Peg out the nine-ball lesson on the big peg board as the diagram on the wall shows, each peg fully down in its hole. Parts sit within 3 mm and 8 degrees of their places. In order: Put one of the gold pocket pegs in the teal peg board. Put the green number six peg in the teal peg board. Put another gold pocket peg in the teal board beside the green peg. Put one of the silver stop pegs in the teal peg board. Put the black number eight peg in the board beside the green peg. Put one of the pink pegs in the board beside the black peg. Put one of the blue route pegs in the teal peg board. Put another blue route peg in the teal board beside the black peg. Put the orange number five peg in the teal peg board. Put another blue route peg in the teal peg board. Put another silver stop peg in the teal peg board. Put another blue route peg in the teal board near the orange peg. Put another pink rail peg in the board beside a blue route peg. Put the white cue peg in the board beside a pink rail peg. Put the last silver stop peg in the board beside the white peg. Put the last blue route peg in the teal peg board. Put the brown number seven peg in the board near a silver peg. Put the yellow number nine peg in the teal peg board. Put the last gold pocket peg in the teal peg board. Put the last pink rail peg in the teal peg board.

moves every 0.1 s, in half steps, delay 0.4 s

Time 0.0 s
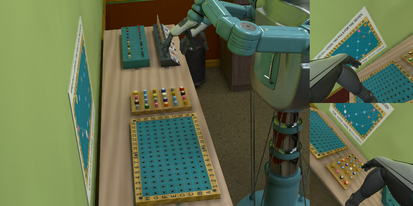C531 R531742773500600500403500475096t515488623i521606624m504606625e611718817 L511697675500600500597500525096t515512623i521394624m504394625e562661614

hold
B502503500
B507511500
B513523501
B519534501
B524542502
B528548502
B530552502
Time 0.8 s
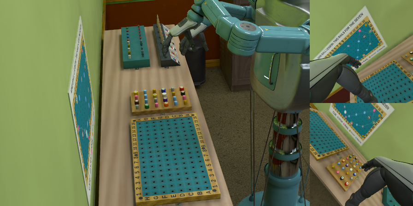C531 R529742768500600499403500475096t515488623i521606624m504606625e610718811 L510697671500600500597500525096t515512623i521394624m504394625e561661608

B531554501
B530553502
B528549502
B525543501
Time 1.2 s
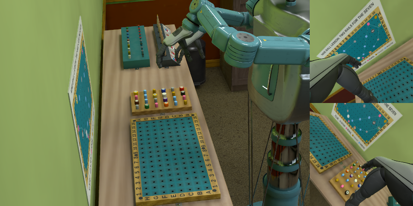C531 R522742744500600500403500475096t515488623i521606624m504606625e603718788 L503697646500600500597500525096t515512623i521394624m504394625e555661585

B520535501
B515526501
B509515501
hold
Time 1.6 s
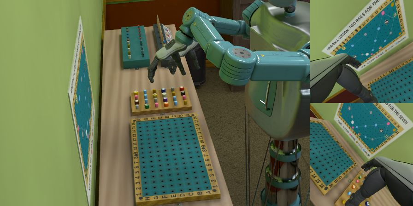C531 R515742718500600500403500474096t515488623i521606624m504606625e595718763 L496697620500600500597500526096t515512623i521394624m504394625e549661560

hold
hold
hold
hold
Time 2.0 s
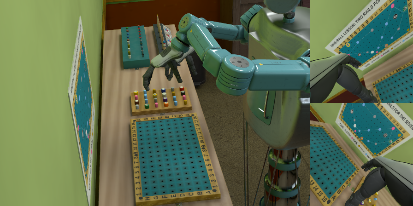C531 R513742709500600500403500474096t515488623i521606624m504606625e593718755 L494698611500600500597500526096t515512623i521394624m504394625e547662551

hold
hold
hold
Rm500497500
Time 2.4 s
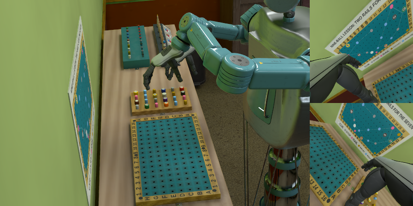C531 R513742710500600500403500474096t515488623i521606624m504606625e593718755 L494697612500600500597500526096t515512623i521394624m504394625e547661552

Ri498500500m500480498
Ri496500500m500453483
Ri495500500m502445459
Rm502461454
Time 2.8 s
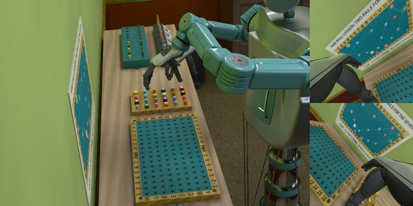C531 R513742710500600500403500474096t515488623i521606624m504606625e593718755 L494697612500600500597500526096t515512623i521394624m504394625e547661552

Ri498500500m502485468
hold
Rm500499496
hold
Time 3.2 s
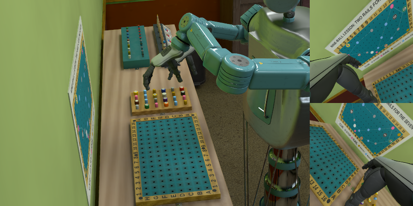C531 R513742710500600500403500474073t515488623i516605624m506547588e593718755 L494697612500600500597500526096t515512623i521394624m504394625e547661552

R497502503m500500499
R491508513500502503500e508516488
R481518532500506506500e516538471
R473532546500508508500e522556455
R472548556500508508500e525566438
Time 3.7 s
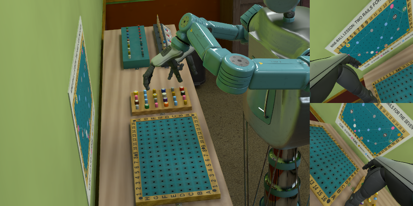C531 R513742710500600500403500474072t515488623i516605624m506543575e593718755 L494697612500600500597500526096t515512623i521394624m504394625e547661552

R477564555499508507500e523572426
R485574546499508504500e518568419
R493576531e513558422
R499564516500502500500e507542433
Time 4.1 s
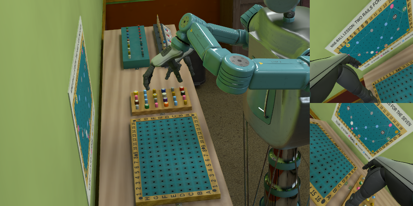C531 R509747717496600500403496478072t515488623i516605624m506544574e597728746 L494698612500600500597500526096t515512623i521394624m504394625e547661552

R502546504e504528455
R500522500e501512479
R500506500e498504493
hold
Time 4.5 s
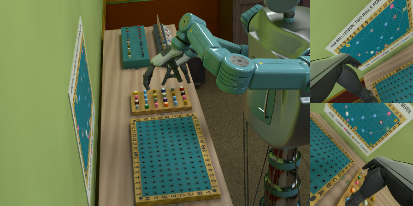C531 R506762726493600499402493482072t515488623i516605624m506544574e600740731 L494697612500600500597500526096t515512623i521394624m504394625e547661552

hold
R502502504t500501500i500499500 L507500484
R503506506t500506502i500494502 L516500465
R507512507t500512501i500489501 L526500440
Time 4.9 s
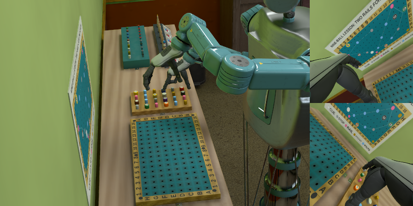C531 R506766726494600499402494482072t515488623i516605624m506544574e600742728 L494697612500600500597500526096t515512623i521394624m504394625e547662552

R510518510t500515501i500485501 L535502421
R512520514i500488500 L539514411
R512520514t500510500i500490500 L542528408e553520413
R512522514t500512500i500488500 L540534407e561520414
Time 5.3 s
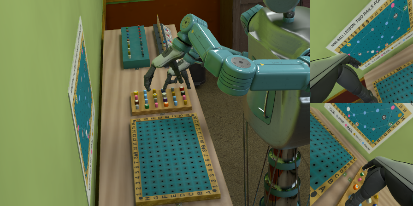C531 R506767727494600499402493482067t515491624i516602625m506544574e601742727 L496697608500600500597500526096t515512623i521394624m504394625e549662545

R512520514t500512500i500489500 L540534407
R512520514t500510500i500489500 L540534407
R510520512t500509500i500488500 L542534408
R510522512t500509500i500495500 L542536408
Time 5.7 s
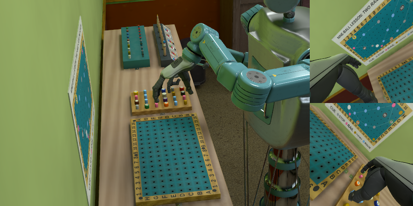C531 R509771730494600499402494482043t515507625i516585626m506544574e604741727 L505701589500600500597500526096t515512623i521394624m504394625e560666526

R510520515t500508500i499495500 L540536407
R510520515t501508498i501489497m500500499 L542536405e603516451
R512520514t500501500i500497500m501500500 L540534407e607510458
R512522514t500506499i500494499m500500499 L542534408
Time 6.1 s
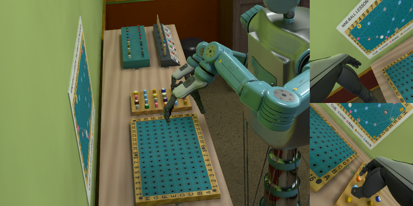C531 R511776732494600499402494482022t515520625i516571626m506544574e607741726 L513709569500600500597500526096t515512623i521394624m504394625e577673511

R510522512t501516496i502487496m500500498 L542532408
R510520512t499500500i499503500m499500501 L541520409
R510518512 L538508415
R509516511 L530500432
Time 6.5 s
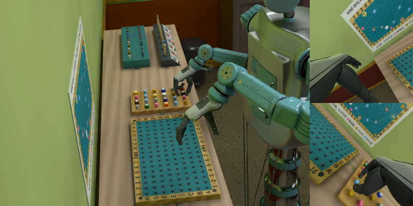C531 R513780735494600499402494482012t516527624i516564625m507544574e609740726 L522716549500600500597500526096t515512623i521394624m504394625e600676502

R504510507t500496501 L520500453
L509500476
hold
R500500500
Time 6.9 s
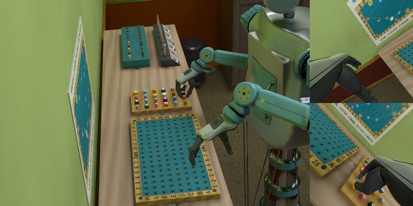C531 R516784738494600499402493482010t515529624i515565625m506544574e611740726 L530720531500600500597500526096t515512623i521394624m504394625e618677500

hold
hold
R501518501t500506500i500497500
R501532501
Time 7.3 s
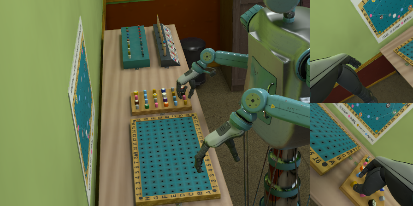C531 R516785739494600499402494482013t515527624i515567625m506544575e611740726 L532720526500600500597500526096t515512623i521394624m504394625e621677500

R501530499t500506500i500496500
R500518500t500505500i500496500
Rt500504500i500496500
R500504500t500504500i500496500
Rt500501499i500499500
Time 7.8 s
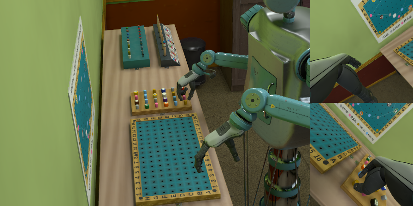C531 R516789739494600499402494482007t515532624i515565625m506544575e610740725 L532720526500600500597500526096t515512623i521394624m504394625e621677500

R500500500t500505498i500496499m500500498
R500488500t501508497i501494498m500500497
R500474500
R501462496i501494498m500500497
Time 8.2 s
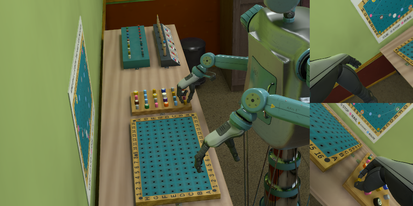C531 R516791739494600499402494482003t515534625i515561626m506544575e610740725 L532719526500600500597500526096t515512623i521394624m504394625e621677500

R501458487m500500497
R501462463m500500497e505504486
R503472440m500500497e506510470
R505486430
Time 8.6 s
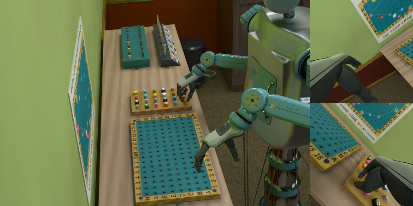C531 R516787738494600499402494482002t515536624i516561625m506544572e611740726 L532720526500600500597500526096t515512623i521394624m504394625e621677500

R503496432m500500497e511506480
R503500435e513494501
R505502436m500500497e513490509
R505508433e508496500
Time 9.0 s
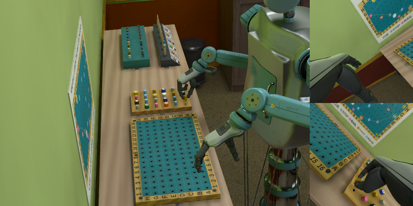C531 R517780730494600499402494483002t515536624i516561625m506544568e613741721 L532719526500600500597500526096t515512623i521394624m504394625e621676500

R505512433e505500494
R504518446i501493498m500501499e503502491
R502524466e501500499
R501524484e499496507
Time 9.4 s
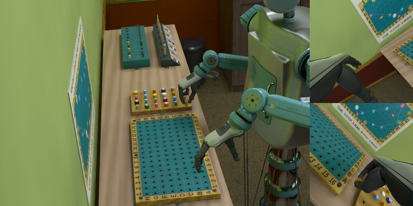C531 R518780716494600499402494483002t515536624i516561625m506544565e615740721 L532720526500600500597500526096t515512623i521394624m504394625e621677500

R501520493e499494513
R501512499
hold
R500500500
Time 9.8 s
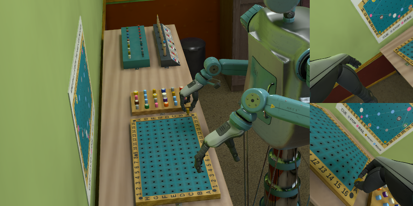C531 R518785706494600499402494483002t515536624i516561625m506545564e616740720 L532720526500600500597500526096t515512623i521394624m504394625e621677500

hold
hold
R500502500
R500506500
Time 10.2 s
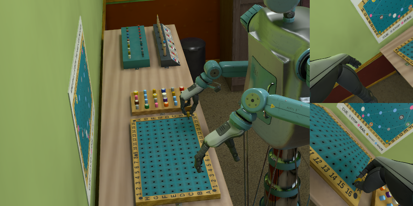C531 R518787705494600499402494482002t515536624i516561625m506545564e616740721 L532720526500600500597500526096t515512623i521394624m504394625e621677500

R501508499
R501506499
R500506500
R500508500
R500508500
R500510500
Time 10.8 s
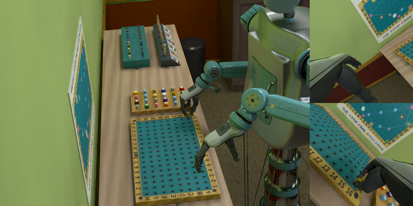C531 R518788705494600499402494483002t515536624i516561625m506545564e616740721 L532720526500600500597500526096t515512623i521394624m504394625e621677500

R500510500
R500506500
hold
hold
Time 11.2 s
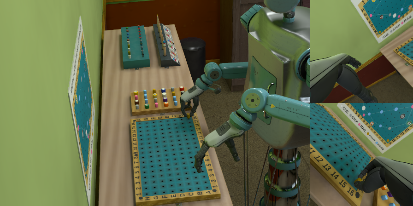C531 R518789705494600499402494482002t515536624i516561625m506545564e616740720 L532720526500600500597500526096t515512623i521394624m504394625e621677500

R500502500t500504499i500495499
R500504500t500501500i500499500
R500504500t500499500i500501500
R500500500t500499500i500501500
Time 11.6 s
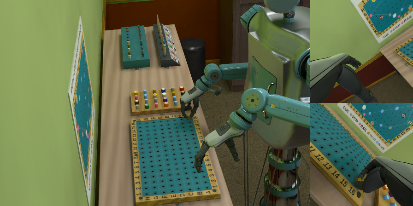C531 R518790705494600499402494482002t515536624i516561625m506545564e616740720 L532720526500600500597500526096t515512623i521394624m504394625e621677500

R500492500t500498500i500502500
R499480501t500498500i500503500
R494470503500502500500t500493500i500506500m500500502
R488464508500506500500t500491500i500506500m500501504
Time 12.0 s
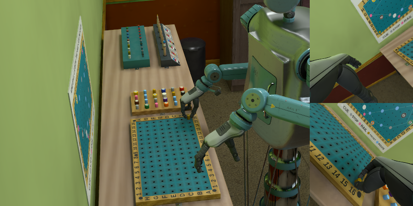C531 R518791705494600499402494482005t515534624i515562625m506545564e616740720 L532720526500600500597500526096t515512623i521394624m504394625e621677500

R467468518500510500500m500499506
R446478532500512500500i499503500m500500504
R422490545500514500500t500498500
R407498556500516500500m500500502
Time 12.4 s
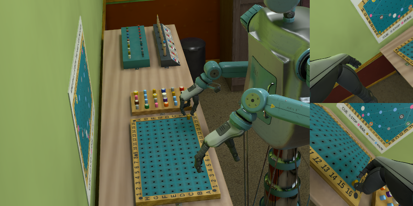C531 R517785706494600499401494484013t515528624i516568625m506545566e615740721 L532719526500600500597500526096t515512623i521394624m504394625e621677500

R400502560500516500500m500500502
R399502559500514500500m500500502
R399500559500514500500m500500502
R403502557501514501500m500500502
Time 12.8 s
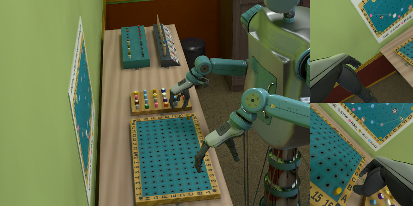C531 R502783715494600500400494494019t515524624i515571625m506545570e601744724 L532719526500600500597500526096t515512623i521394624m504394625e621677500

R417506551501512501500
R432510541501508501500m500500501
R456514527m500499501
R475514515
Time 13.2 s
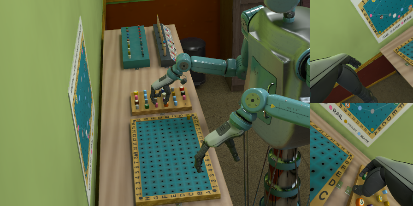C531 R481783728494600500400494505019t515524624i515571625m506544572e580744726 L532719526500600500597500526096t515512623i521394624m504394625e621677500

R489510506
Rm500500501
hold
hold
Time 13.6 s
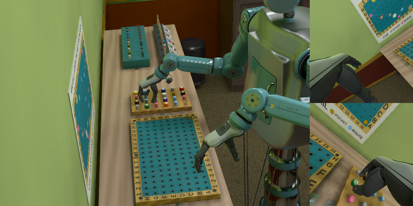C531 R471786734494600500401494508019t515524624i515571625m506544574e570742727 L532720526500600500597500526096t515512623i521394624m504394625e621677500

R500514500t500505500i500495500
R499528501
R499526501i500494500
R500518500t500504500i500494500
Rt500504500i500494500
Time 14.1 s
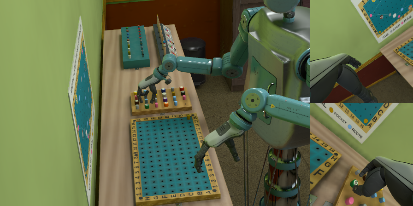C531 R470786734494600501401494508018t515524624i515571625m506543574e569742727 L532720526500600500597500526096t515512623i521394624m504394625e621677500

Ri501494500
Rt501501500i501496499
R500500500t501506498i501493497m500500497
R500490500t501507498
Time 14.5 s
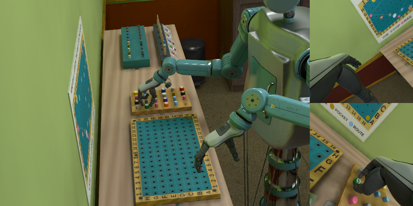C531 R470791735494600501401494508009t515529624i515564626m506543574e569742726 L532720526500600500597500526096t515512623i521394624m504394625e621677500

R500476500t501509498i501492498m500500497
R501462496m500500497
R504456487m500500497
R509462464m500500497
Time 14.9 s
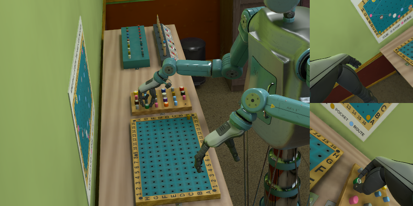C531 R470791734494600501401494508008t515529624i515562625m506544573e569742726 L532720526500600500597500526096t515512623i521394624m504394625e621677500

R515472443
R517486431m500500497
R517496431
R517502434e513518460
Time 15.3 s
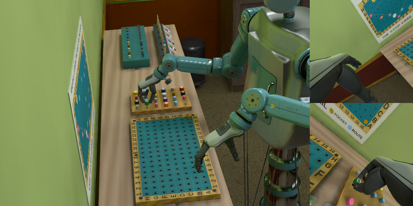C531 R471783733493600501401493508008t515530624i515562626m507544569e570742726 L532719526500600500597500526096t515512623i521394624m504394625e621677500

R516504436m500500497
R517506434
R517512434
R514518450
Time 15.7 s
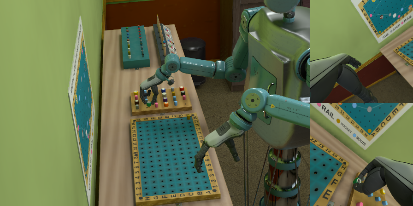C531 R474780719494600501401493508008t515530624i515562626m507544566e573746719 L532720526500600500597500526096t515512623i521394624m504394625e621677500

R509524467
R504524484
R501520493
R501512499
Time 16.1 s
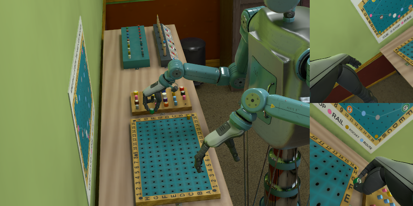C531 R478782705494600501401494508008t515530624i515562626m507544564e576749712 L532720526500600500597500526096t515512623i521394624m504394625e621676500

hold
R500500500
hold
hold
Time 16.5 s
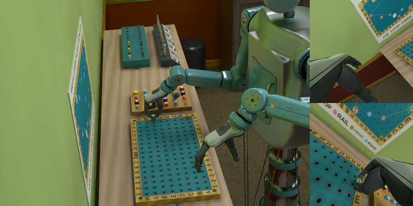C531 R478787702494600501401494508008t515530624i515562626m507544564e577750710 L532720526500600500597500526096t515512623i521394624m504394625e621676500

R500502500
R499504501
R499506501
R499506499
R500506500
R500506500
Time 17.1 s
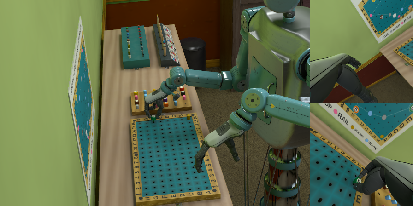C531 R479787702494600501401494508008t515530624i515562626m507544564e577750710 L532720526500600500597500526096t515512623i521394624m504394625e621676500

R500508500
R500510500
R500510500
R500506500
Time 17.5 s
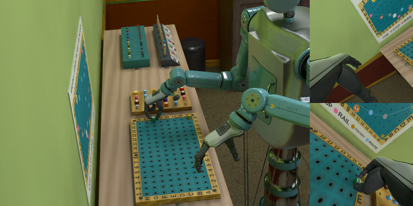C531 R478788702494600501401494508008t515530624i515562626m507544564e577750710 L532720526500600500597500526096t515512623i521394624m504394625e621676500

hold
hold
R500502500t501506499i501495499m500501500
R500504500t500502500i500498500m500501500
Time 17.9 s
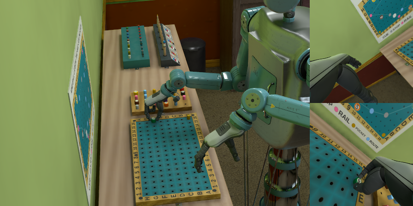C531 R478790702494600501401494508008t515530624i515562626m507544564e577750709 L532720526500600500597500526096t515512623i521394624m504394625e621676500

Rt500499500i500501500m500499500
R500500500t500499500m500499500
R500492500t500498500i500502500
R500480500t500497500i500502500
R500468506t500495500i500506500m500500502
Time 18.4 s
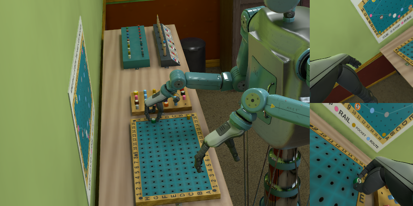C531 R478791702494600501401494508009t515529625i515563626m507545564e577750709 L532720526500600500597500526096t515512623i521394624m504394625e621676500

R499464516t500497500m500500504
R500470538m500500506
R499478562m500500506
R499488589m499500506
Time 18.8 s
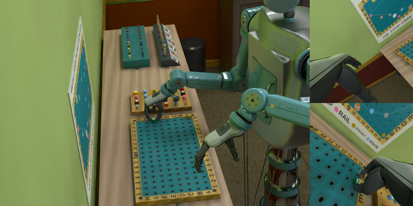C531 R478788702494600501401494508013t515526625i515565626m507544564e577749710 L532720526500600500597500526096t515512623i521394624m504394625e621676500

R500498606m499500502
R500502615m500500502
R499502616m500500502
R499500616
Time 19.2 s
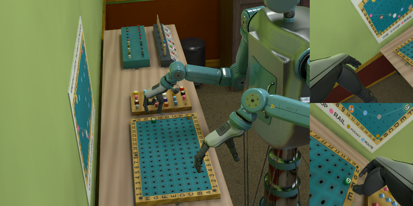C531 R478782712494600501401494508017t515524625i515570626m507543570e577747718 L532720526500600500597500526096t515512623i521394624m504394625e621676500

R500502617
R500502617
R500502612
R499506598
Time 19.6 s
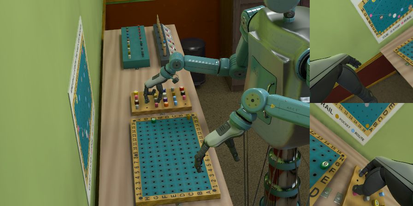C531 R478783736494600500401494508017t515524625i515570626m506543574e577741731 L532720526500600500597500526096t515512623i521394624m504394625e621676500

R500510579
R500512552
R500514530
R501510514
